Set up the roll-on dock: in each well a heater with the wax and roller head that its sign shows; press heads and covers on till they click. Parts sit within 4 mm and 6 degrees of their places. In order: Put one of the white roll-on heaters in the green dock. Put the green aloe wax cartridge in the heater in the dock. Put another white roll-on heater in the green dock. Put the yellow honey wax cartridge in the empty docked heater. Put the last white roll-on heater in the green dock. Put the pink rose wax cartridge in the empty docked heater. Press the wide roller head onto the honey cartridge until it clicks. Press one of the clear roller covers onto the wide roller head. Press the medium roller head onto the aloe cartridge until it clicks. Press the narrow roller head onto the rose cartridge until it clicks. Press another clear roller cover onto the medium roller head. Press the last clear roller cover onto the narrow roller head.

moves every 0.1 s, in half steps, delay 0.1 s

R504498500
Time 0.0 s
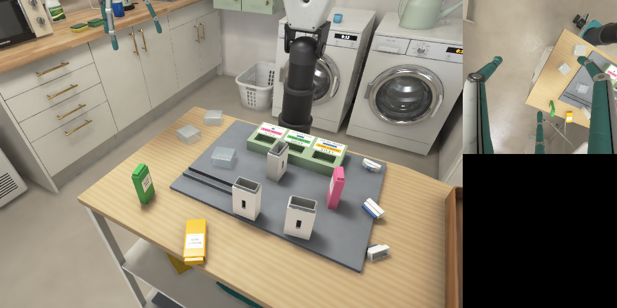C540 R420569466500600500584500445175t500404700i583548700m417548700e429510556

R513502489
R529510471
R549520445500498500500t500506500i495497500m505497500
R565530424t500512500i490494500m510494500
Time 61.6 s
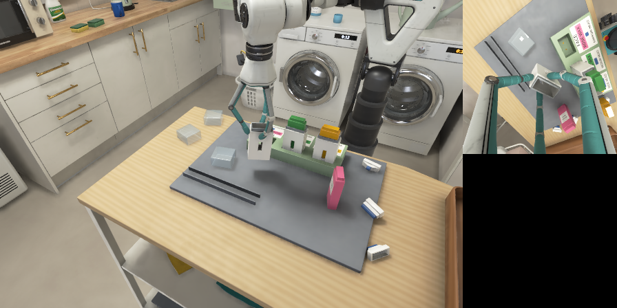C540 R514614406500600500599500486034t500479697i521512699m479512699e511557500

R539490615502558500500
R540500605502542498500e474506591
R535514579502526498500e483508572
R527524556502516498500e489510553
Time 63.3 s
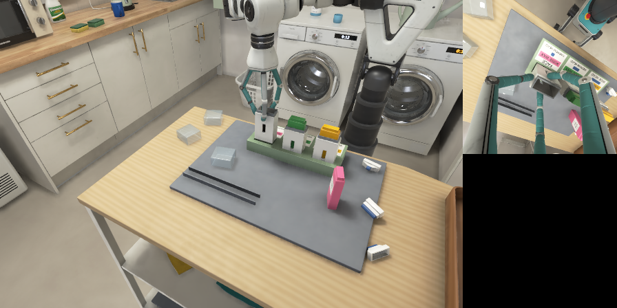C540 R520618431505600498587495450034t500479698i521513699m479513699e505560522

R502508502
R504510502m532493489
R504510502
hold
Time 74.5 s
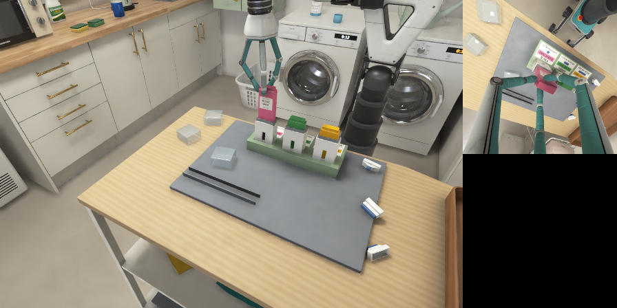C540 R520599432508600496586491450018t500487697i514508698m485509698e505544524

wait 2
R504526500t500506498
R504554500
R504574500m530494488
R502574502e497530510
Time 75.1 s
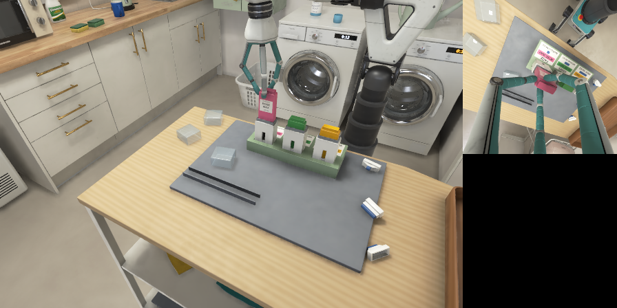C540 R520604431508600496586491450018t500487697i514508698m485509698e505547525

R504564502m529494489e499520506
R504552502i469493487e499518506
R504538502t500505499m529494489
R504528502t500504499i478493491m521493492
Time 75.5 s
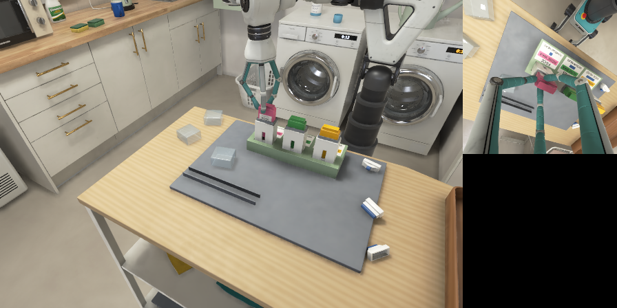C540 R520614431508600496586491450018t500487697i514508698m485509698e504549525

Rt500501500i492498498m508498498
R504504500t500500499i500501500m500501500
Rt500499500i501501500m499501500
Rt500498500i501501500m499501500
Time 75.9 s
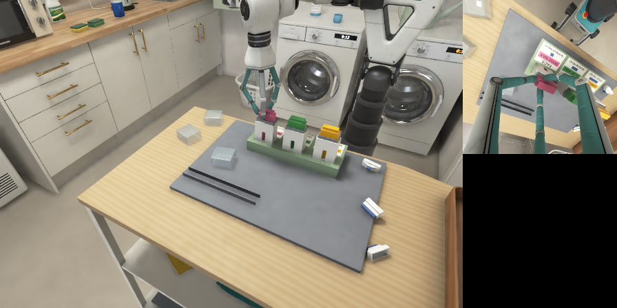C540 R520618432508600496586491450020t500486697i515509698m484510699e504551526

Rt500497501i501501500m499501500
Rt500496500i503502500m497502500
hold
Rt500497500
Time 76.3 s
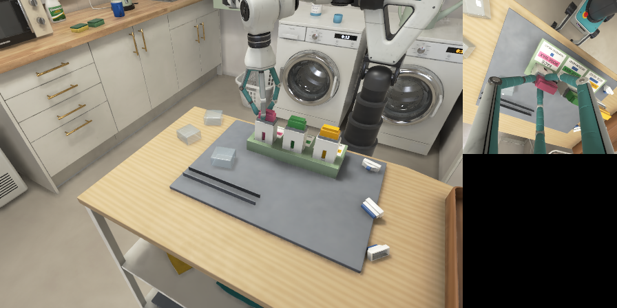C540 R520618431508600496586491450027t500482697i518511698m481512699e504551526

Rt500496501i502501500
Rt500495502i502501501m499500501
Rt500496502
Rt500497501m499500501
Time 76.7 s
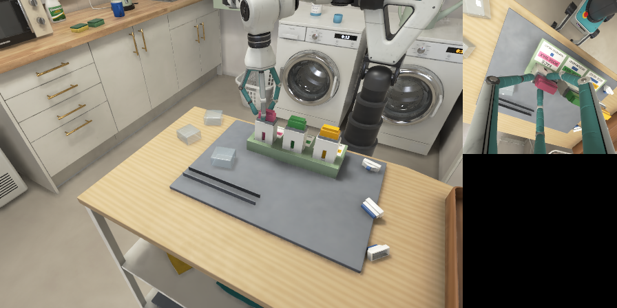C540 R520618431508600496586491450035t500477699i521512699m479512700e504551526

Rm499500500
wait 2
R502472498
R503448492500496500500t500497500i503502500m498501500
R510432461500488502500t500491500i508504500m493504500
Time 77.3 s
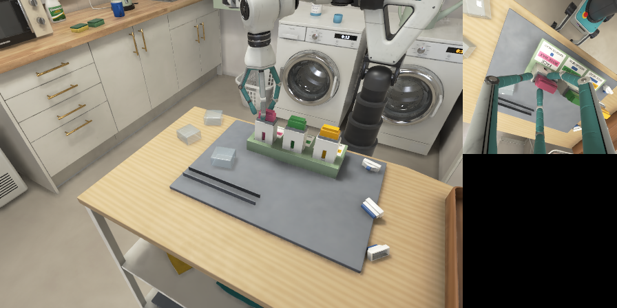C540 R520615431508600495586491451037t500475699i521513699m478513700e504550525

R523440428500478504500t500486500i512507500m488507500
R540466390500468504500t500486500i513507500m487508500
R558490364498460504500m491505500e539490362
R573512357499456506500e551500355
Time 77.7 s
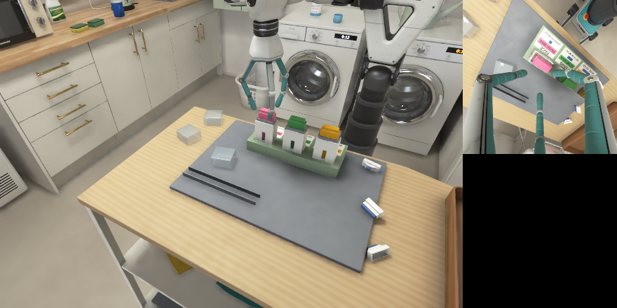C540 R524608419507600497592492462067t500460699i534520699m466520700e507547514

R583524358499456506500i501501500e561504358
R594532365499456506500e570510363
R601534372499456506500e578514370
R609536379497456506500e585516376
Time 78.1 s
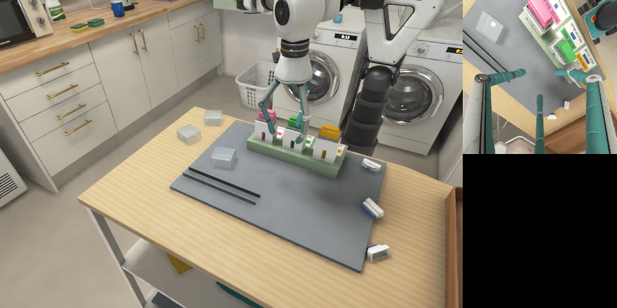C540 R539613392505600499599495490071t500458699i536521699m463521700e520548484

R618538387497458506500e592518385
R625542396498458504500e600520390
R632544405498458504500e607522396
R633544415498460504500e610522405
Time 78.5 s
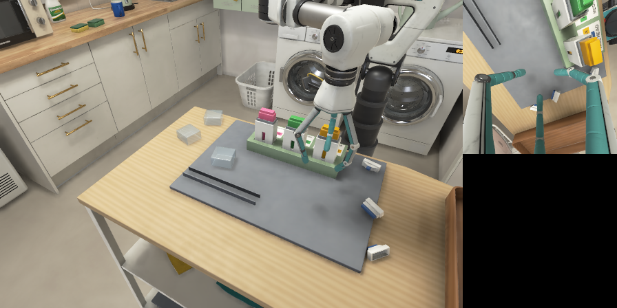C540 R559620374503600499599497515071t500458699i536521699m463521700e536550465

R630544428498462504500
R615548443498468504500
R596554457500474504500
R568556472500482502500
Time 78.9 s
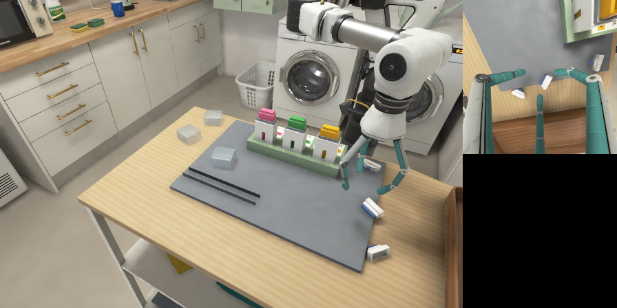C540 R578629363501600500594499534071t500458699i536521699m463521700e553555453

R543554486500488502500
R522538496
R508518499498498500500
hold
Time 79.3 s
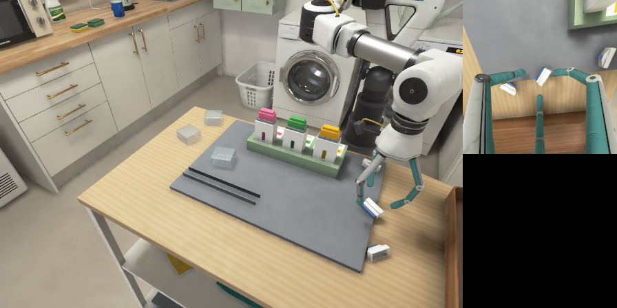C540 R583636361500600500592500539071t500458699i536521699m463521700e558559450

hold
hold
R502520502
R502540502
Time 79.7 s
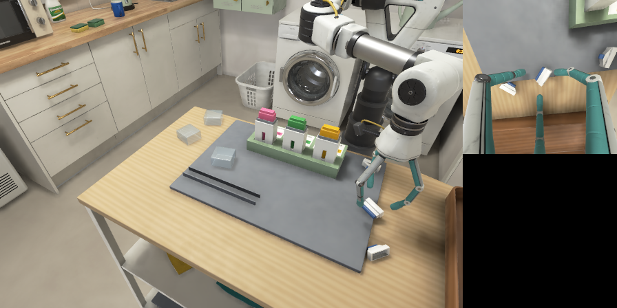C540 R583636361500600500592500539071t500458699i536521699m463521700e558559450

R502554502502500498500
R502550500e514524497
R502540500
R502528500
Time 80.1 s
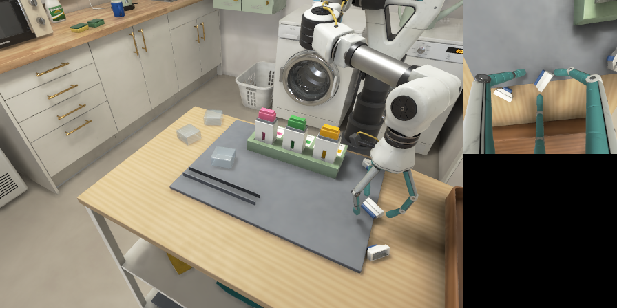C540 R583645361501600501592498539071t500458699i536521699m463521700e559564450

R502516500
hold
hold
Rt500503500i498499500m503499500
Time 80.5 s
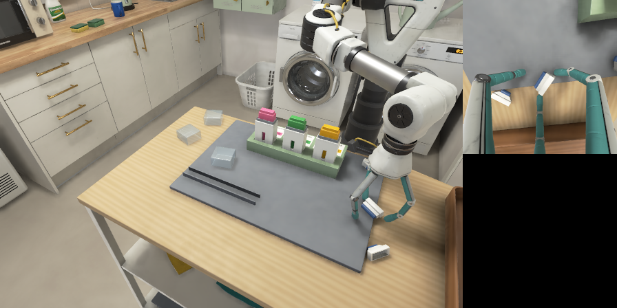C540 R583648361501600500592499539071t500458699i536521699m463521700e560565450

Rt500505500i496498500m505498500
Rt500505500m505497500
Rt500505500i496497500m504497500
R502498502t500505500i496497500m504497500
Ri496497500
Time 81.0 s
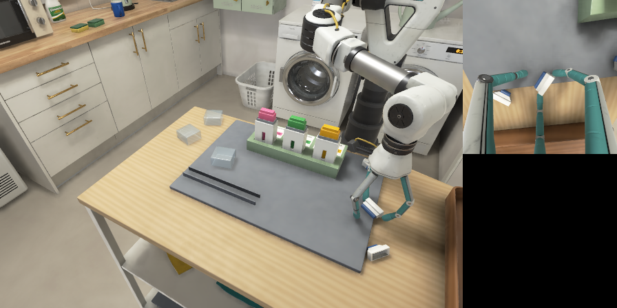C540 R583648361501600500592499539060t500464699i532519699m469518700e560565450

Rt500505499i493496499m507496498
Rt500512497i484492496m517491495
Rt500499500i498500500m502500500
Rt500496501
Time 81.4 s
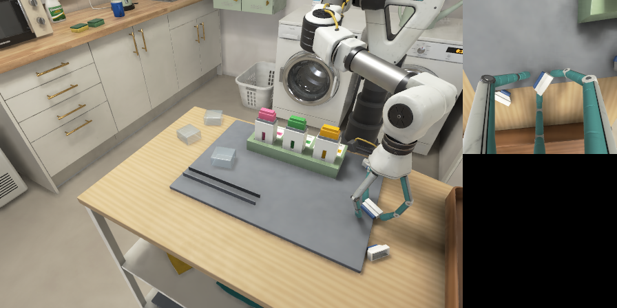C540 R583648361501600500592499539047t500474698i530514699m472513698e560565450

Ri498503501m501505501
Ri497502500
hold
Ri496501500
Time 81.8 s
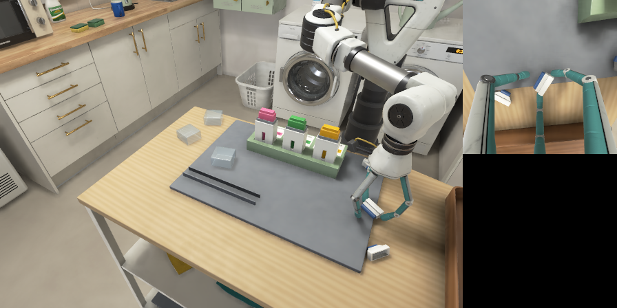C540 R583648361501600500592499539055t500468699i530517700m470518700e560565450

hold
R500490504i496500499m503500499
R497476506i495499499
R483468516m504499499
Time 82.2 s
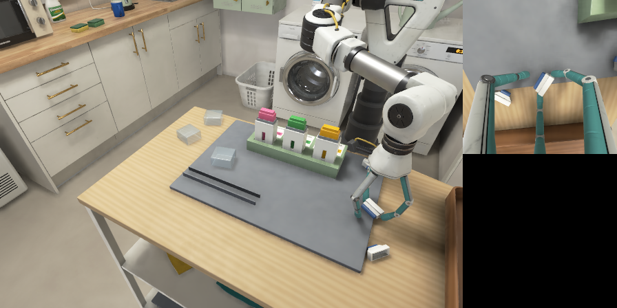C540 R583647361501600500592499539055t500468699i530518700m470518700e559564450

R462472528m505499500
R451486537498500502500m505498500
R449502537m506498500
R462514528i495498499m506498499
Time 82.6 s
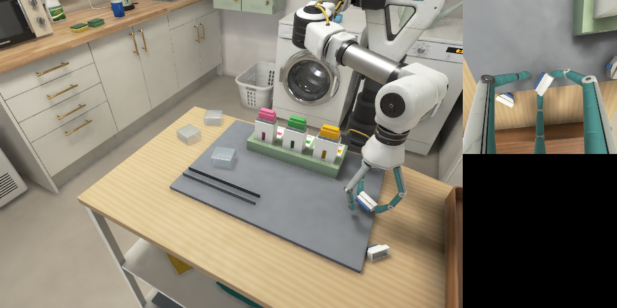C540 R577643365501600500592499539055t500468699i529517700m470517700e550563455

R481524516
R495524507e500508500
Ri494499499m506498499
hold
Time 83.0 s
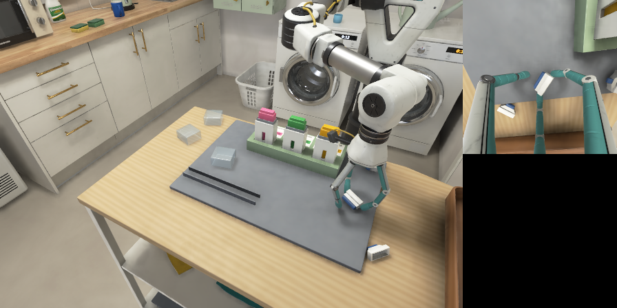C540 R573647368501600500592500539054t500468699i530517700m470517700e548564457

hold
Ri493499499m507499499
hold
Rm507499498
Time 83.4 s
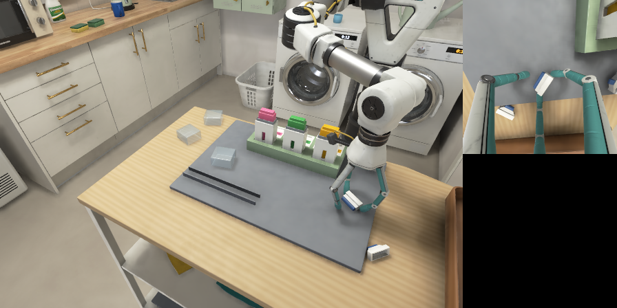C540 R573648368501600500592500539054t500468699i530517700m470516700e548564457

R504502502
R506506503m507499498
R508506503i492498498
R508504503m508499499
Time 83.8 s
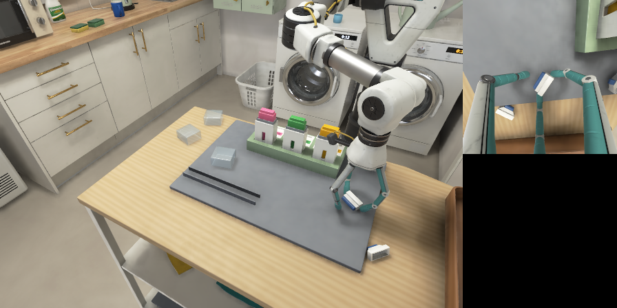C540 R573648368500600500592500539054t500468699i530516700m471516699e548565457

R510502503
R510502503t500502500i496501500m503500500
R513502505t500508500i499502500m500501500
R515502507t500503500i495500500m505499500
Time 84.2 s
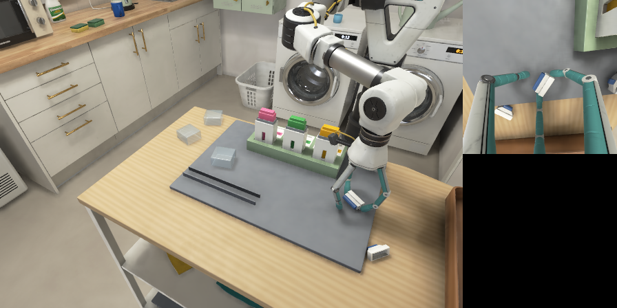C540 R574648368500600500592500539052t500469699i530515699m470515699e548565457

R517502508t500509498i484493497m516493497
R519502508t500515495i474488493m527487493
R519504508t500517494i471487491m530487491
R517504506
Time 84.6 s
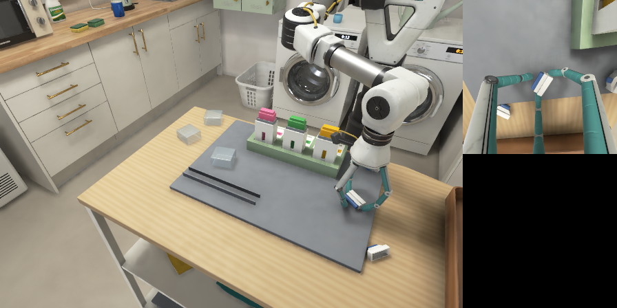C540 R576648369500600500592500539039t500482696i529509698m471509699e548565457

R517502506t500507498
R519500508i472493492
R515490507
R511478505m529493492
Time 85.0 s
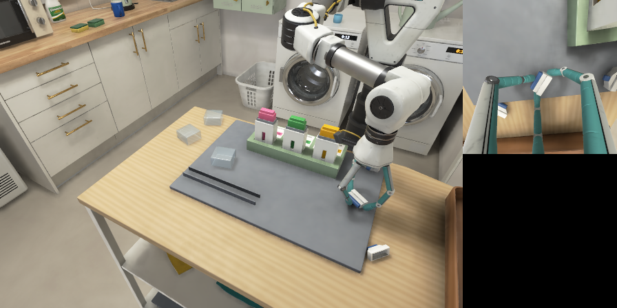C540 R578648370500600499592500539038t500482696i528508698m472509698e548565457

R504462502i471493492
R502454502
R502462500
hold
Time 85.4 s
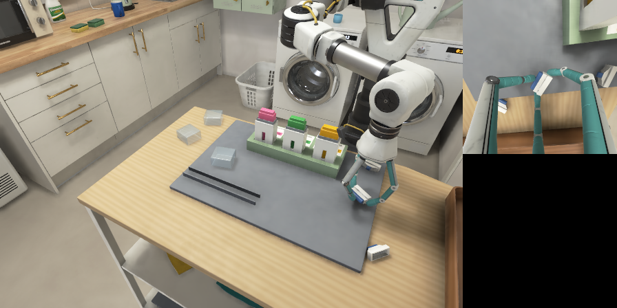C540 R579644371500600500592500539038t500483696i529508698m472509698e547563457

hold
Ri471494492m529492491
hold
hold
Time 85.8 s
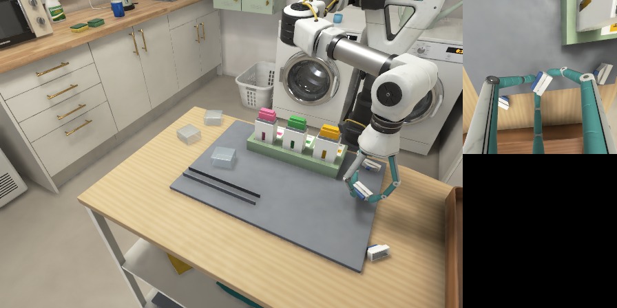C540 R579641370501600500592500539038t500483696i528508698m472509698e547562457

R506472497496496502500
R509446493490488503500
R523424484476474506500m530493491e475462514
R534420477463462509500
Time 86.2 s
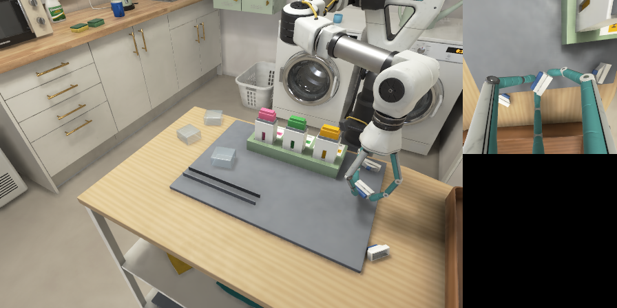C540 R579637369499600496591502542038t500483696i528509698m472509698e545559458

R546438472445454515500i470493491
R550458473433452518500t500506498
R545468486426454523500
R534460503420460527500i470494491
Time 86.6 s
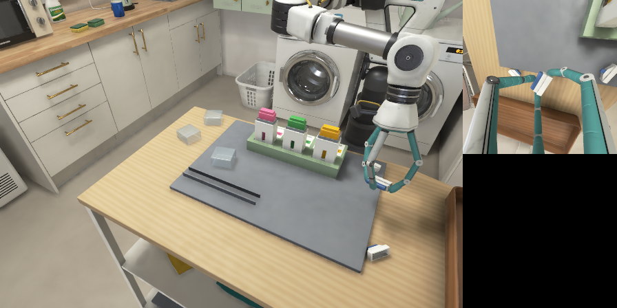C540 R585627362495594465576526559038t500483696i528509698m472509698e536557465

R513438527419472534500
R491418553419482540500
R467404577426492545500
R451400597432502550500
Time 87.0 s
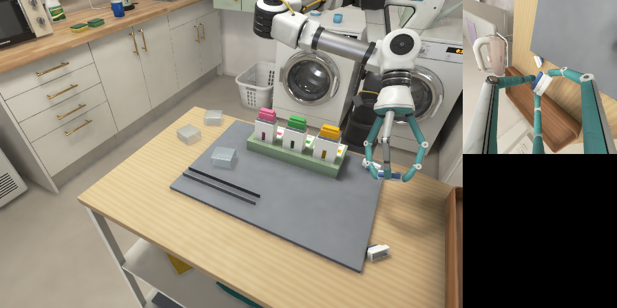C540 R586617363489571431560561552038t500483695i528509698m472509698e527562475

R440410614443510554500
R435426626449516557500
R436456632459520558500m531493491
R442486634465522555500m531494491
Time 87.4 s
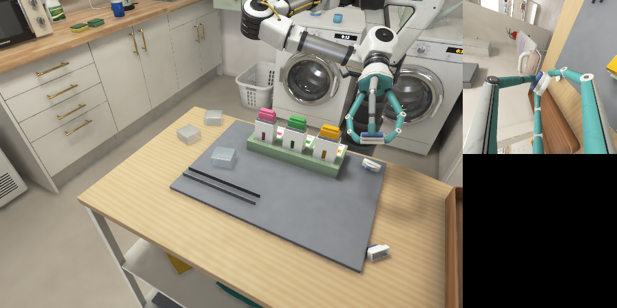C540 R576600380471537412538589525038t500483695i528509698m472509698e519565487

R453522619474520549500e496568541
R465548598482518540500m530494491e502596546
R478562568489514529500i470495491e506602548
R488562543494510519500m530493491e510592543
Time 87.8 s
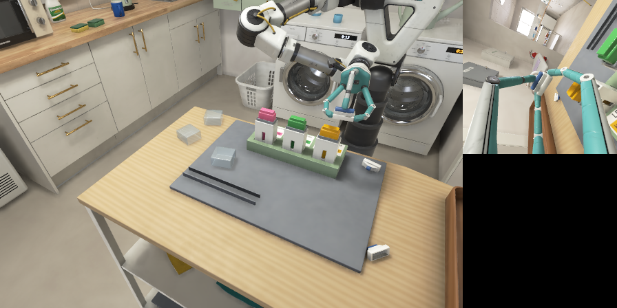C540 R566601401454510412510599506038t500483695i528509698m472510698e517579496

R496542522497506510500t500505499i469494491m531493491e509560529
hold
hold
Ri469494491
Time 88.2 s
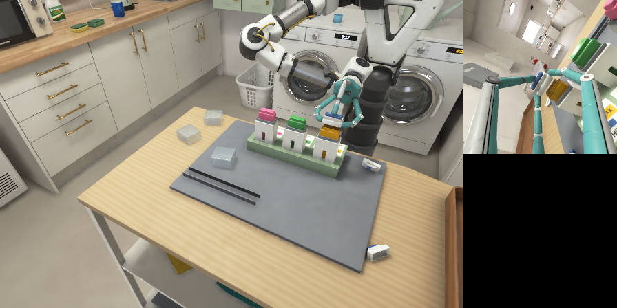C540 R564608405450505413504600504038t500483696i528509698m472510699e518587499

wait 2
R502504500m531494491
R502506500500498500500i469495491e496512520
R502510500e496518526
R502510500e496520526
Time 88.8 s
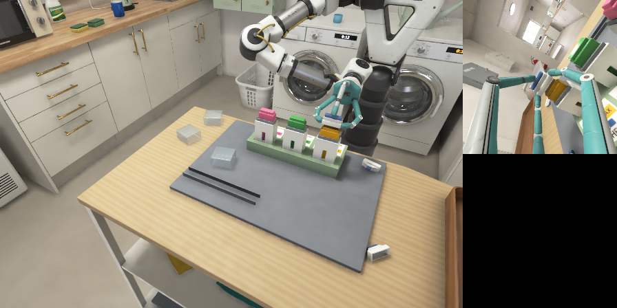C540 R564609405451505413504600504038t500484696i528509698m472510699e518589501

R502508500e498514520
R504508500500498502500
R502506500
R502506500
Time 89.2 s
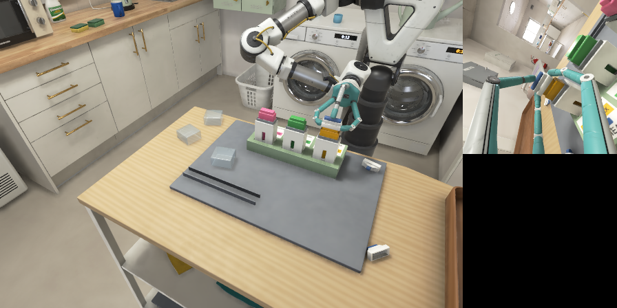C540 R564610405451505413504600504038t500483696i528509698m472510698e519591503

R502504500500500500500
hold
hold
R504506500498500500500m532495491
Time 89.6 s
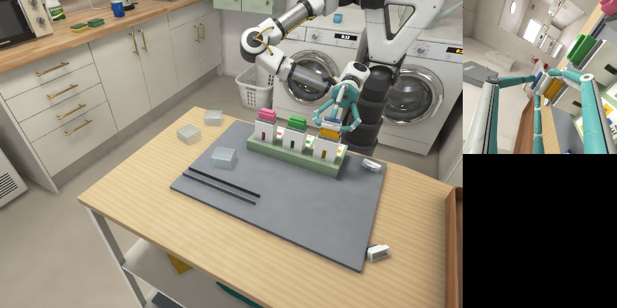C540 R564611405452505413504600503038t500483696i528509698m472509698e519591503

R504510502496500502500
R504516502494500503500
R504518502494500505500e503522516
R504520502494500505500e506528520
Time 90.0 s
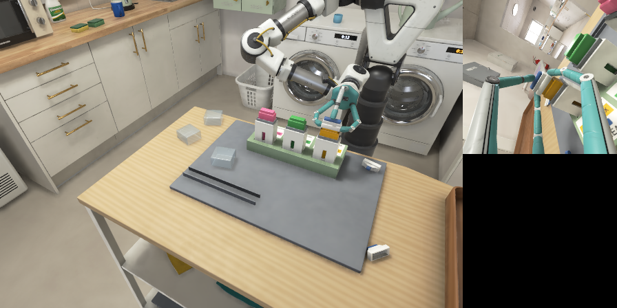C540 R564611405451502413503600500039t500481696i528508698m472509698e519592503

R502520502496500504500m531496491e506530524
R502518502498500502500
hold
hold
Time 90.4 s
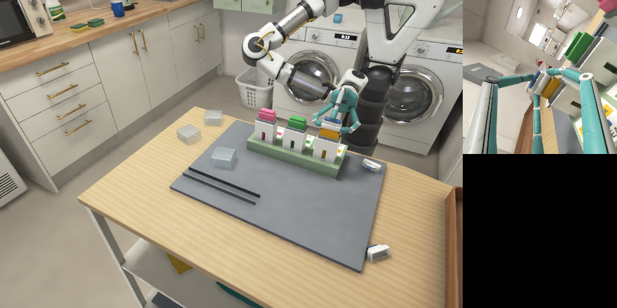C540 R564612405451497413501600497040t500478697i528505698m472506698e520596505

Ri469499492
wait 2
R504516502t500520493i458492485m543492485
R504520502t500523491i454490483m546490482
R504522502t500524491m547490482
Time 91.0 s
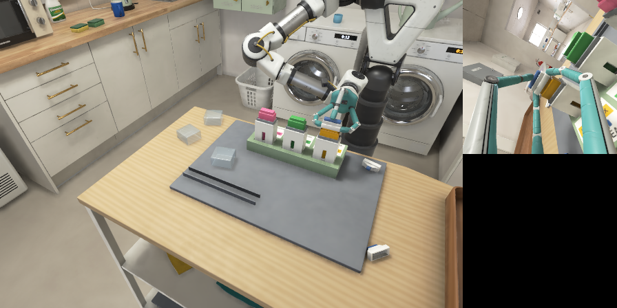C540 R564613405451497413500600497039t500479697i528504697m472505698e521597505

R504524502t500525490i456487483m544486482
hold
hold
hold
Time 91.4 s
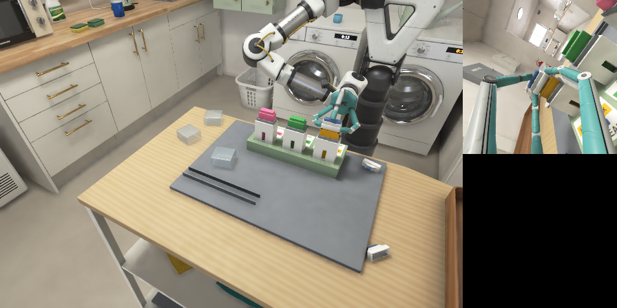C540 R564613405451497413500600496041t500476697i528501697m472502697e521597505

hold
R504520502
R504524502
R504528502
R504528502
R504528502
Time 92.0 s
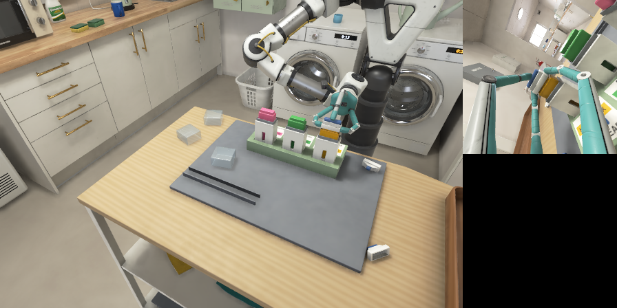C540 R564614405451496413500600496042t500474697i528499697m472500697e521597505

hold
hold
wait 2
R502510502t500515496i478494494m522494494
R502502502t500499500i500500501m500500501
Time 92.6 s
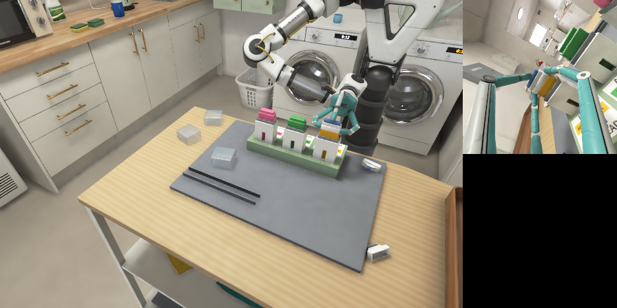C540 R564615405451497413500600496042t500474697i528499697m472500697e521598506

R502496502i501501500m499501500
R504488502t500499500i501502500m499502500
R504482502i501502500m499502500
R504478502t500498500i502502500m499502500
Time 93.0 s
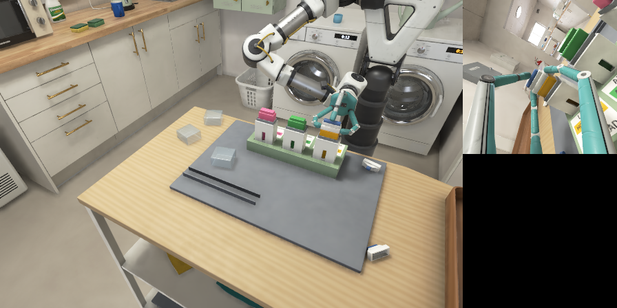C540 R564615405451499413501600498047t500472697i531500697m469501698e521597506

Rt500490501i507511501m493510501
Rt500488501i506516501m494515501
Rt500491502i504515502m496514502
Ri501509501m500509501
